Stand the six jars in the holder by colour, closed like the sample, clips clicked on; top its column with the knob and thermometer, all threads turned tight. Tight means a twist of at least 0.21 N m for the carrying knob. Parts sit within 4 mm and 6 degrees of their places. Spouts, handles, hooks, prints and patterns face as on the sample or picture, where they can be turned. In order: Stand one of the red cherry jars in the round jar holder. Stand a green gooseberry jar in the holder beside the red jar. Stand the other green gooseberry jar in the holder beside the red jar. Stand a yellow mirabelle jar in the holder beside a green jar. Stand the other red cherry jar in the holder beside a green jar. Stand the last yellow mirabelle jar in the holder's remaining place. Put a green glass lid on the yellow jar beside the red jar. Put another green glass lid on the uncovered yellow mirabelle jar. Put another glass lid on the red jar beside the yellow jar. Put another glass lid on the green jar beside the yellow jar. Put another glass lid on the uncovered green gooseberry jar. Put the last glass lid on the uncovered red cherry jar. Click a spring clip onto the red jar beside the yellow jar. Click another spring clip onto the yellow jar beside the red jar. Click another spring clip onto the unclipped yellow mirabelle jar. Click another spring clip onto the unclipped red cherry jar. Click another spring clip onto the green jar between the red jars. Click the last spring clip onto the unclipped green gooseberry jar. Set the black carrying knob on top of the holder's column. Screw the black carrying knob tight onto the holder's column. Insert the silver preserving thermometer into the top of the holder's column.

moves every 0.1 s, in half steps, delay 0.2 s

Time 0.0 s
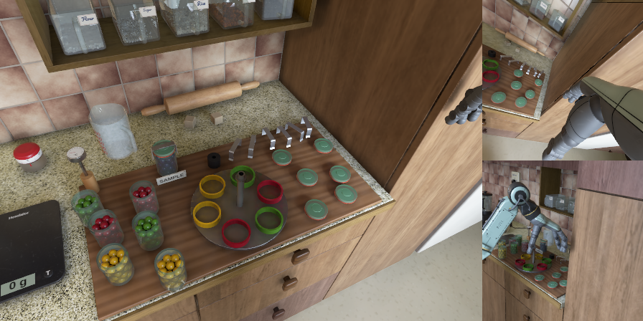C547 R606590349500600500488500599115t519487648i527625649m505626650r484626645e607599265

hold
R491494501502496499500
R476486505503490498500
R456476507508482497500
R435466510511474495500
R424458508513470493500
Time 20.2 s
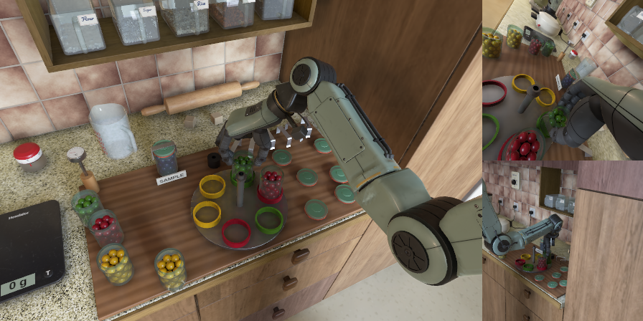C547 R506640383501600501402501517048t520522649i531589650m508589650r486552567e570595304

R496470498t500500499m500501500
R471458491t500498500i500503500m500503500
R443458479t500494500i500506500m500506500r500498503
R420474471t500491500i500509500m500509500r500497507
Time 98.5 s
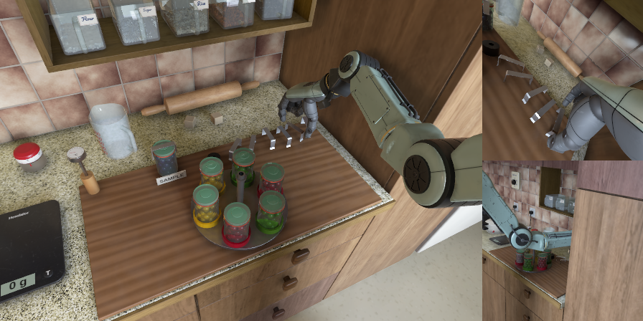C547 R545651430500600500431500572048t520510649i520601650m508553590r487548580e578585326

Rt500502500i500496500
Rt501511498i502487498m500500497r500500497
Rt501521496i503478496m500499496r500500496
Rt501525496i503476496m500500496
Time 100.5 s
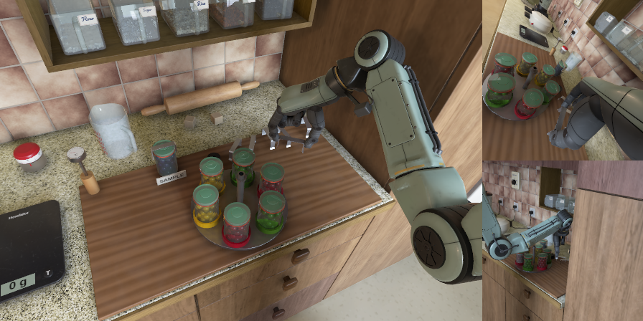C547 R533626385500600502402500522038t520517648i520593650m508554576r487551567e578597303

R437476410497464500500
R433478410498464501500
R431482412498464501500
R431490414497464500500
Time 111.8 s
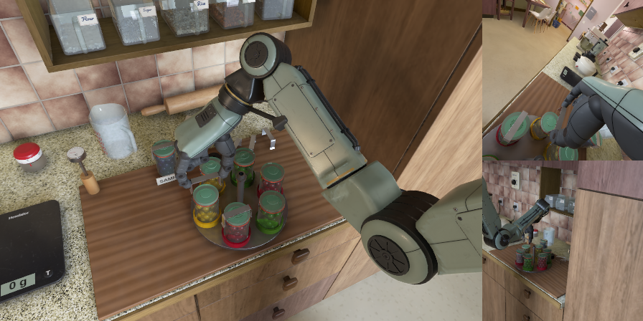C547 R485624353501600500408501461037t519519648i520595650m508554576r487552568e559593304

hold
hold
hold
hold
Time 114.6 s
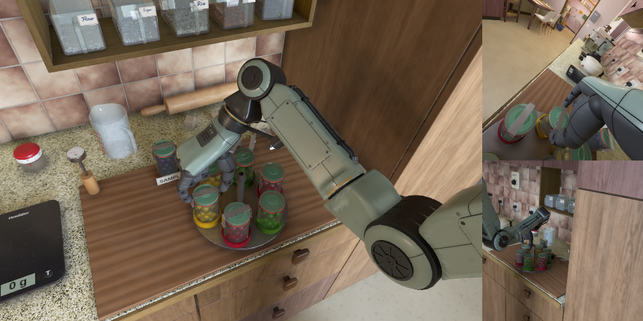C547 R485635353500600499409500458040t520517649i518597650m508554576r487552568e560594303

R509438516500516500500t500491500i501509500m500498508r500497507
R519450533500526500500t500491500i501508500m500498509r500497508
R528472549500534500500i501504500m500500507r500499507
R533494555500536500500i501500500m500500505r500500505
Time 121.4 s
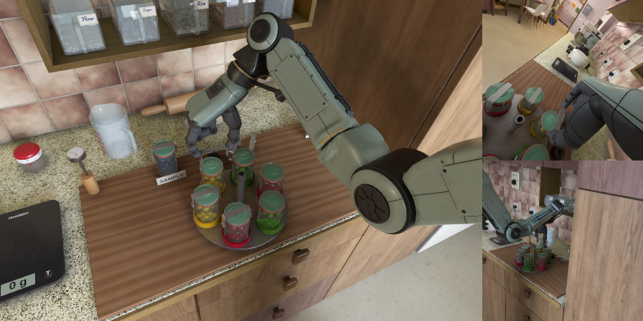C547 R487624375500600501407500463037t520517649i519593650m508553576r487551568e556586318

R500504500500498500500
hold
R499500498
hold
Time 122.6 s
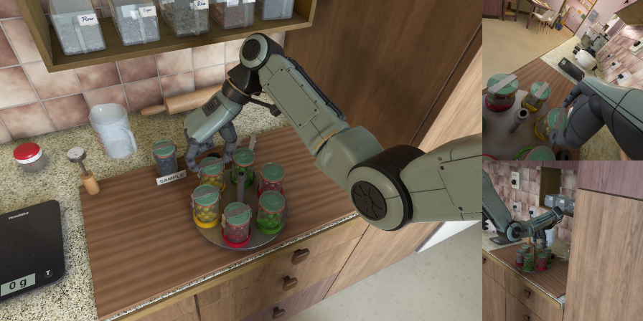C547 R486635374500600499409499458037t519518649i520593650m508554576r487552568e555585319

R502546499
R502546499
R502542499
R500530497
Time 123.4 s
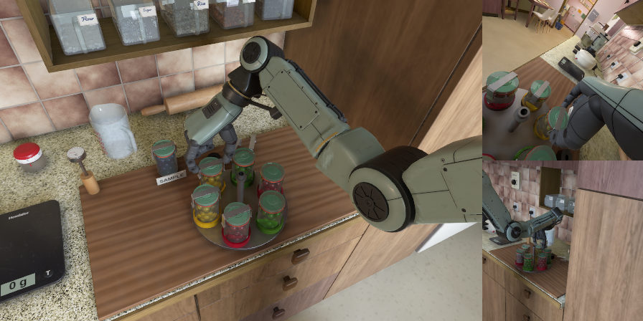C547 R486635374499600500409500458037t519517648i520592650m508554576r487552567e555585319

hold
R499508498t502522497i502478497
R500502497t501500500i500499500
R500500500t500499500i500501500
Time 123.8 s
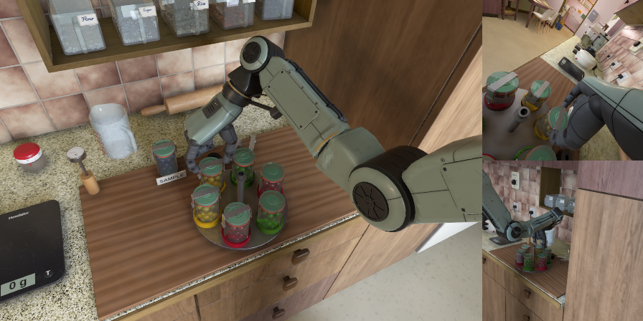C547 R486635374499600500409499458037t519517648i520593650m508554576r487552567e555585319

R500496500
R502482499t499500500
R504470502500502500500t500500499i501500500
R516464515502512499500t500496500i500504500m500500501r500500501
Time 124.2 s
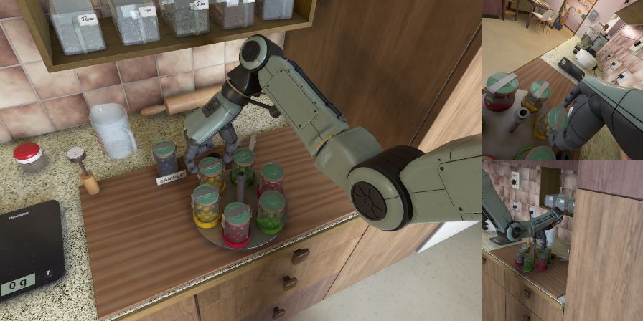C547 R486634374500600499409500458041t519515648i520595650m508554576r487552567e555586319

R531468529502522499500t501493500i500508500m500499506r500498506
R544484537502532499500t500491500i499511500m500500507r500497508
R549500541502536499500t500494500m500500507r500497508
R549508541502538499500m500500506r500499506
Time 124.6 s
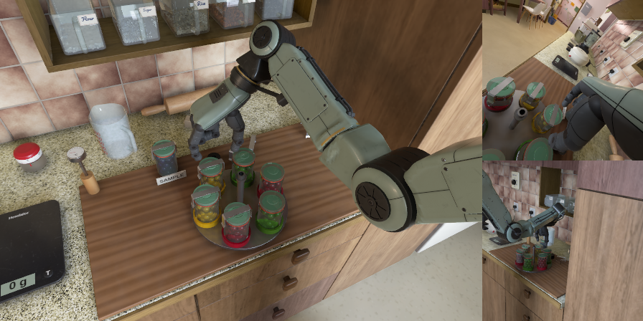C547 R490627378500600500405500469048t519510648i520601650m508553580r487550571e557586319

R548510542502538499500m500499506r500500504
R546514543503538498500
R546516543503536498500t501501500
R548516542503536498500m500500501r500500501
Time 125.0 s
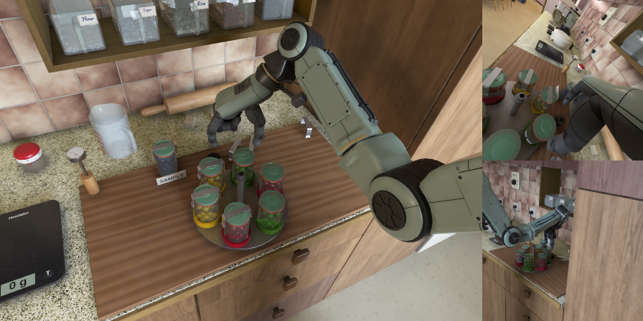C547 R501629388501600501400501498056t519505648i520606650m508553588r487548579e564589316

R548516542503538498500
R548516542503538498500
R547516540503538498500
R547516540504538499500
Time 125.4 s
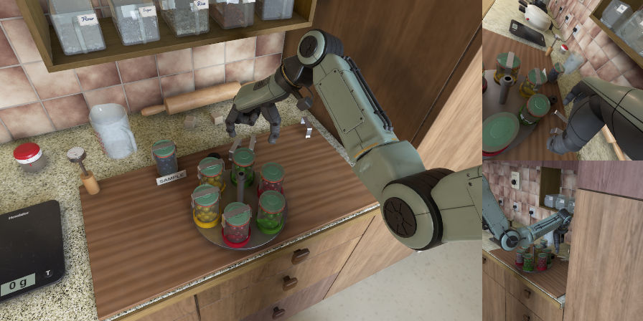C547 R512632397503600502404502527055t520506648i520606650m508553589r487548580e568591314

R546514543504536499500
R546514543503536498500
R548516542503538498500
R547516540505538496500
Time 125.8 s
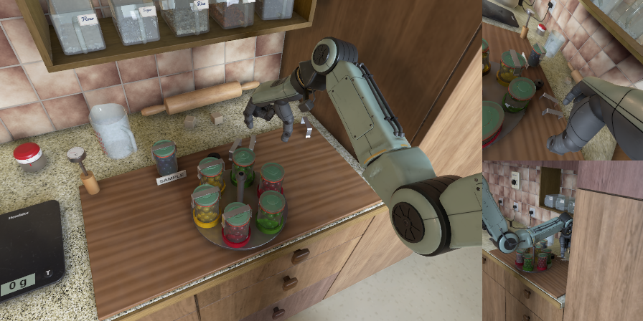C547 R522636407504600502415502553055t520506648i520606650m508553589r487548580e572592312

R547516540505538496500
R547516540503538498500
R546516543503538498500
R546516543503538498500
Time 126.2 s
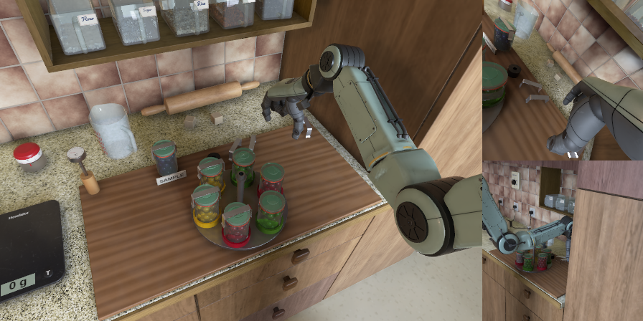C547 R533639416507600503434502575055t520506648i520606650m508553589r487548580e573593312

R548516542503536498500
R548514542503536498500
R545514542503538498500
R542514541503536498500
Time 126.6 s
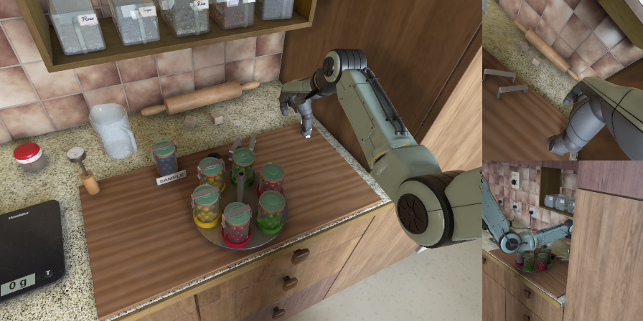C547 R543643425508600502458502591055t520506648i520606650m508553589r487548580e574592315

R540512538503532498500
R530510528503524498500
R520508518503516498500
R511504509
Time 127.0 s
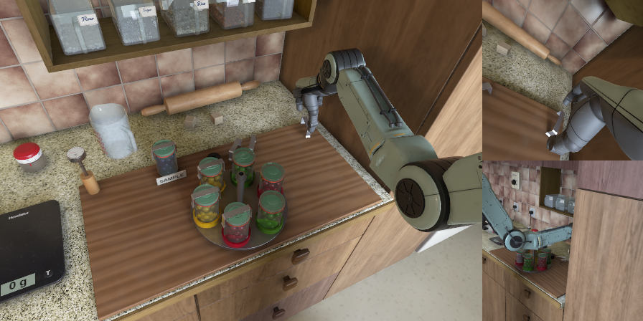C547 R553646434509600501482501598055t520506648i520606650m508553589r487548580e574589319

R504500505
hold
R500500500500502500500
hold
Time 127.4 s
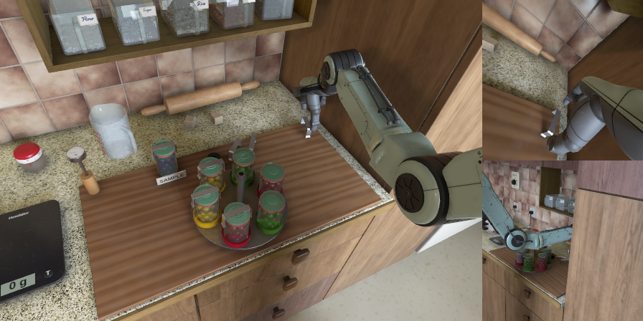C547 R555646436510599502487500599055t520506648i520606650m508553589r487548580e574588321

hold
R499516498t500504500i500497500
R500532500t500507500i500494500
R500532500t500510500i500491500
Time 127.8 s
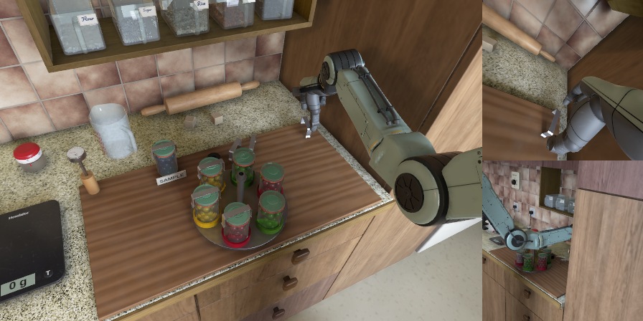C547 R555647436510599502488500599055t520506648i520606650m508553589r487548580e574588321

R500522500t500511500i500490500
R500512500t500511500i500490500
Rt500505500i500494500
Rt500507500i501492500m500500499r500500499
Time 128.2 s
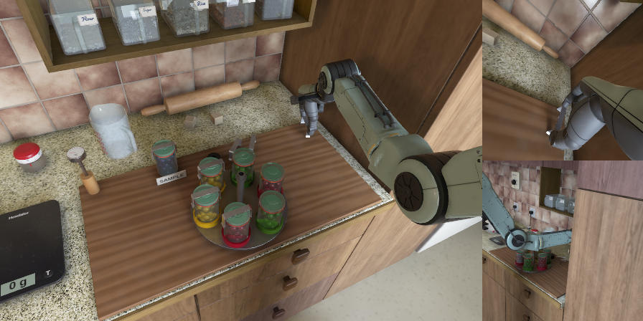C547 R555653436510599501488500599039t520517648i520596650m508553589r487548580e574588321

Rt501517498i502482498m500500496r500500496
Rt502525496i503474496
Rm500500496r500500496
Rt502527495i503473495m500500496r500500497
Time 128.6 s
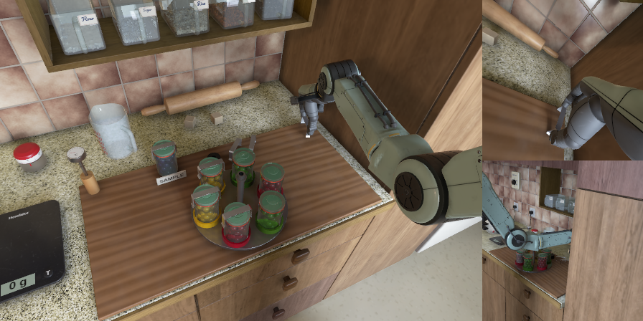C547 R555653436510599502488500599037t520518649i519595650m508553587r487548577e574588321

R499500498m500500496r500500497
R496492491499494498500m500500496r500501497
R493482483499486498500
R486474473500476500500m500500497r500501497
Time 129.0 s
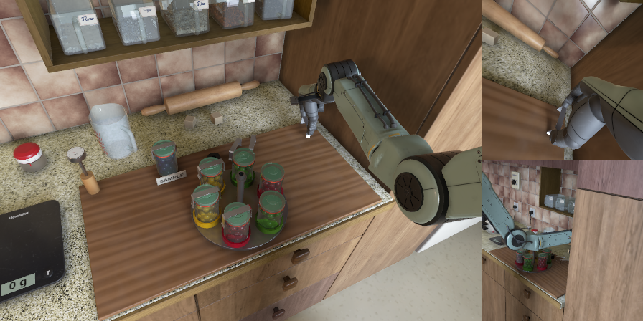C547 R555652435510599501487500599037t520518649i519594650m508553582r487549573e574588321

R481472464501470502500m500500497r500501497
R480474458500466500500
R480476455500464500500m500501498r500501498
R478476456498462501500
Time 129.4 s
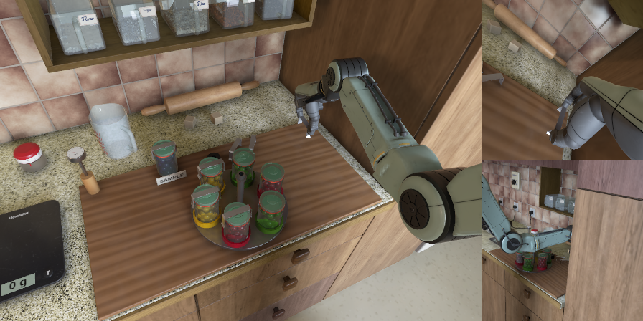C547 R551647429510599504469499595037t520518649i519594650m508553578r487550569e575591316

R478478456498462501500
R478478456498464501500
R479480454497464500500
R478478456498464501500
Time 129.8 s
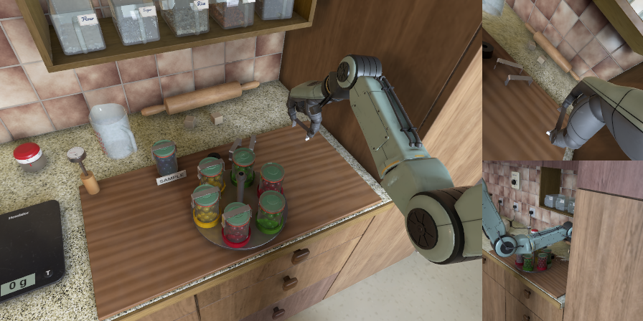C547 R547642419509599507443499583037t520518649i519594650m508554576r487551568e577594310

R478480456498464501500
R480480455498464501500
R478480456498462501500
R478480456497462500500
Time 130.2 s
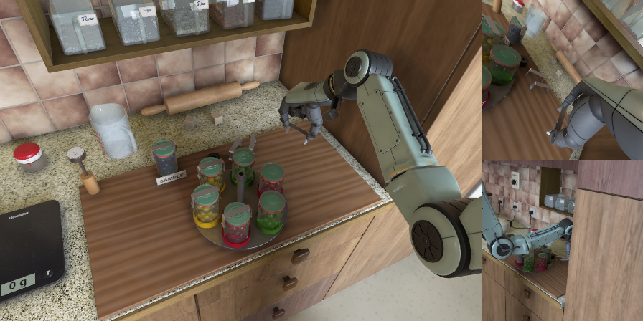C547 R542637409507599509423500564037t520518649i519594650m508554576r487551568e578596306

R477480455497464500500
R477480455498464501500
R480480455498464501500
R480480455499464498500
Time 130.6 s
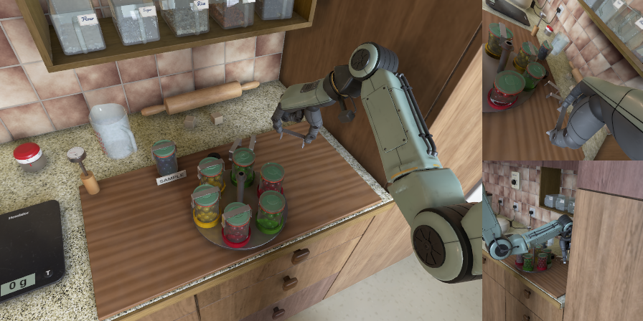C547 R537633399504599510409500540037t520518649i519594650m508554576r487551568e578596304

R478478456499464498500
R477480455497462500500
R478480456498462501500
R478482456498464501500
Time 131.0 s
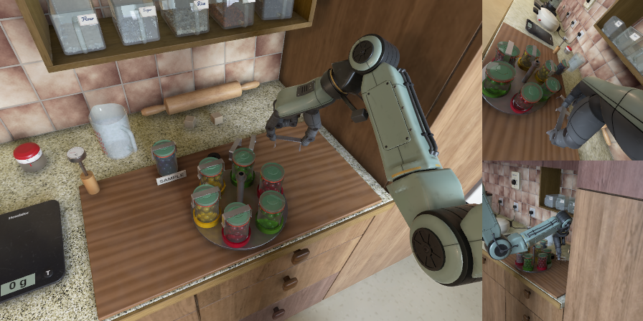C547 R532628390502599512401500514037t520518649i519594650m508554576r487551568e578597303

R477482455497464500500
R477484455497464500500
R477490455497464500500
R478498456497466500500
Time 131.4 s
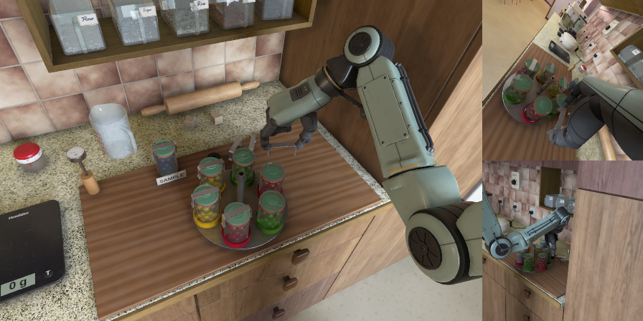C547 R527624380499599511401500486037t520518649i519594650m508554576r487551568e576596304

R480506462498470501500
R488514477498478501500
R495518489499486498500
R498512497499492498500
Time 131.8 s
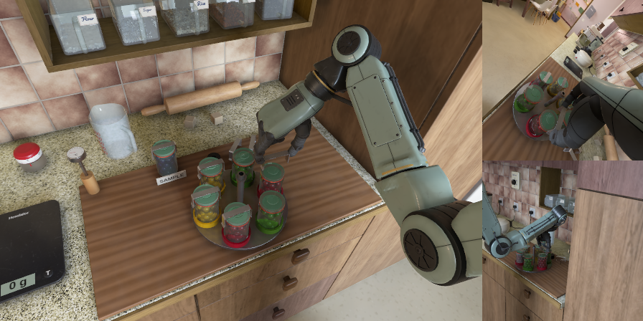C547 R523625371496599510407500463037t520518649i519594650m508554576r487551568e574596304

R500504500
hold
R500500500
hold
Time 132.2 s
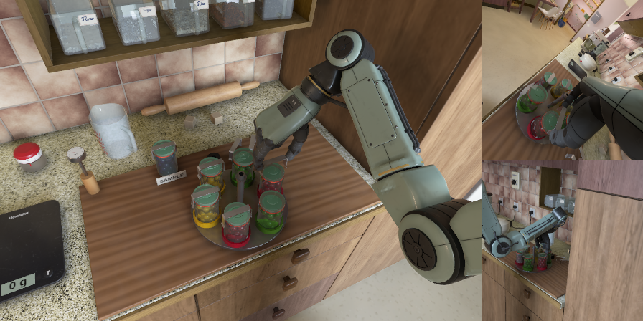C547 R522627370496599510409500458037t520518649i519594650m508554576r487551568e574596304

hold
R501514502498498501500t501531493i504469493r500501500
R501530502t502540490i506461489
R500536500t502541489i506459488
R500536500t503541489
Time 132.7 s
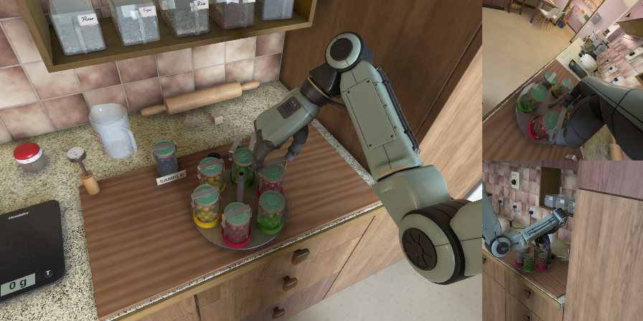C547 R522629370495600509410500457037t519518648i519594650m508554576r487551568e574596304

R500534500m500500499
R500532500500500500500
R500536500t504541489
R500544500
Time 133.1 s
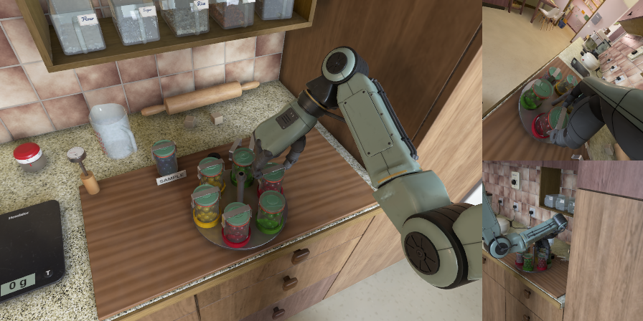C547 R522635370495599509410499457036t518518649i518594650m508554576r487552568e574596303

R498544501
R498540501
R498528501
R498516501
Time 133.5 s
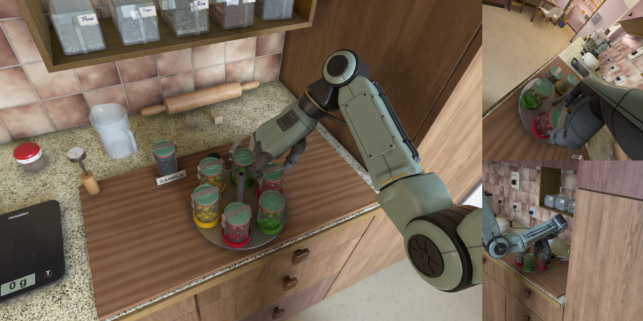C547 R522636370494599510410499457037t518518648i519593649m508554575r487552568e574596303

R498516501
hold
R500516500
hold
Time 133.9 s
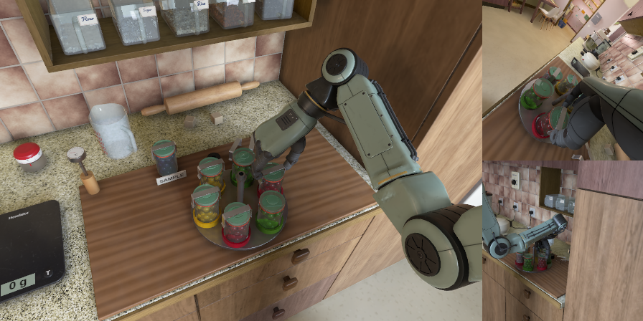C547 R522635370495599509410499457037t519518648i519593649m508554575r487552568e574597303

Rt503532494i505469494
R500508500t501511499i502489499
R500502500t500499500i500501500
R500500500
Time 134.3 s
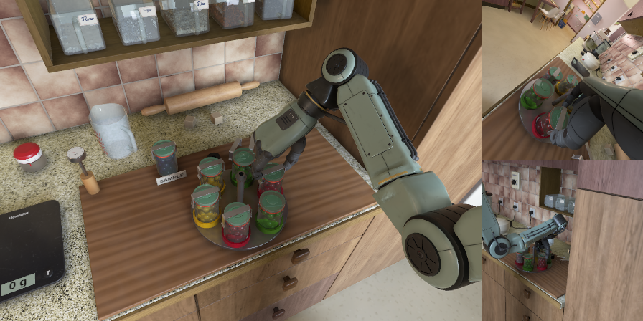C547 R522635370495599509410499457037t519518648i519594649m508554575r487552568e574597303

R500496500
R500482500t500500499i499500500
R498470501498502501500t500498500i500502500
R497468510497510502500t500493500i500507500m500499504r500499503
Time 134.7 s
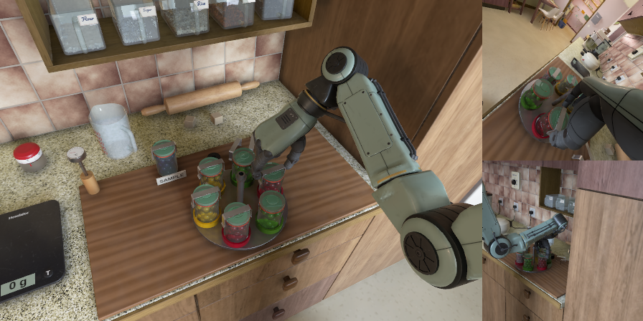C547 R522635370495600508410499457041t518515648i519596649m508554575r487552568e574597303

R498474518494522505500t501492500i501509500m500498508r500499506
R496486525492530506500t501492500i501509500m500498509r500499506
R496496528490532507500t501496500i501504500m500500507r500499506
R497502527490534507500m500501506r500498505
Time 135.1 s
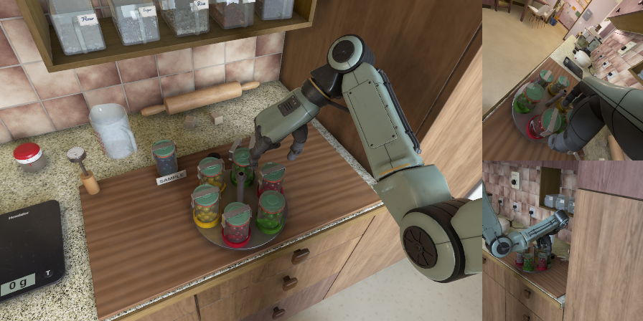C547 R522628373494600506405496468050t519509648i519603649m508552582r487551572e574596305

R497506527490534507500r500498505
R496508525491534509500
R497508527491534509500m500500501
R497508527491534509500
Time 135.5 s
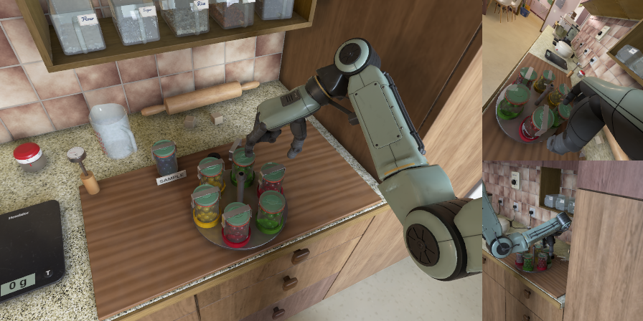C547 R521629379489599500401489493055t520506648i520606649m508553589r487548579e576596305

R496508525490534507500
R495510524490534507500
R496510525492534506500
R498510524493534507500
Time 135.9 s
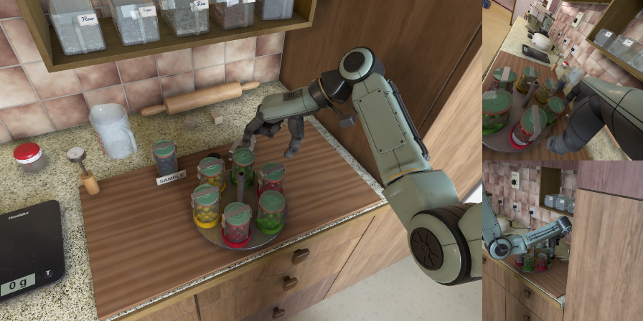C547 R519631384483598496403484520055t520506648i520606649m508553589r487548580e577597304

R498510524493534507500
R498512524490534507500
R498512524490534507500
R496512522491534509500
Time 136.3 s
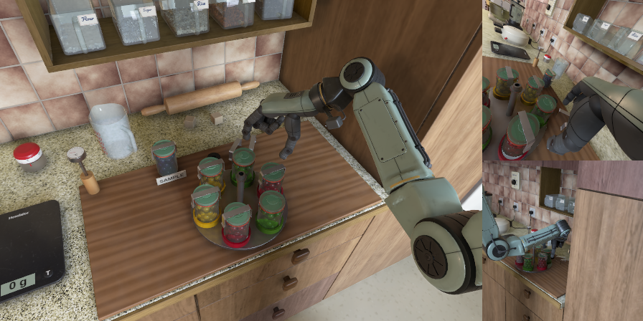C547 R518633390476597494413482546055t520506648i520606649m508553589r487548580e578597301

R496512522493534507500
R496510522492534506500
R495510524490534507500
R495512524490534507500
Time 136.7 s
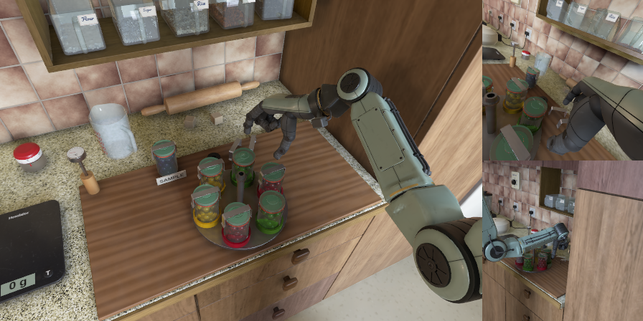C547 R517635395469595494429481568055t520506648i520606649m508553589r487548580e578598299

R496512522492534506500
R496512522492536506500
R496512522493536507500
R496512522493534507500
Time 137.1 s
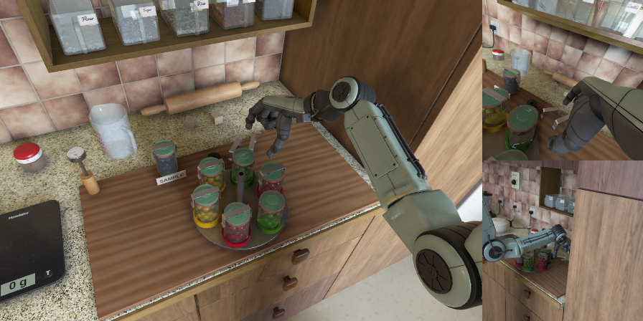C547 R516638400463593495450484585055t520506648i520606649m508553589r487548580e578599297

R498514521490534507500
R496514522490534507500
R496512522490534507500
R495514521490534507500
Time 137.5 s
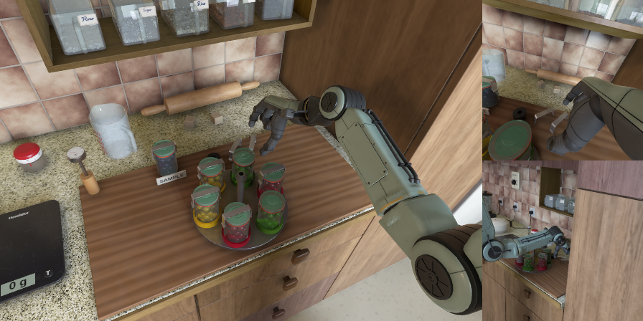C547 R515641405457590499475489596055t520506648i520606649m508553589r487548580e577599296

R495514521492534506500
R496516518492532506500
R498516514492528506500
R499512508495520504500
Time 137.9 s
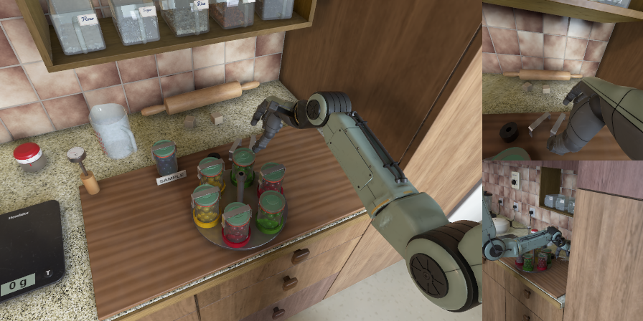C547 R514644410453588504501496600055t520506648i520606649m508553589r487548580e575598297

R500508503497512502500
R500506500498508501500
R500504500
hold
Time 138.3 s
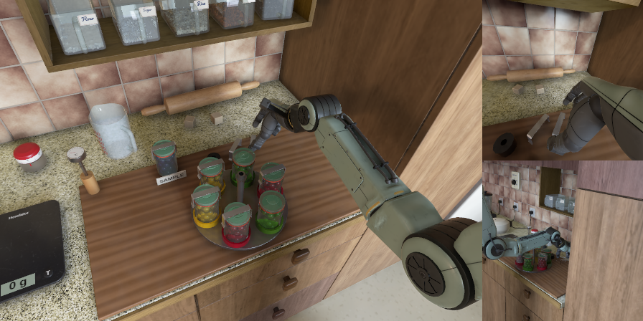C547 R514646412451587507514500599055t520506648i520606649m508553589r487548580e573598297

hold
hold
R500516500500502500500t500506500i500494500
R499530498t500509500i500491500
R499532498500502500500t500511500i500489500
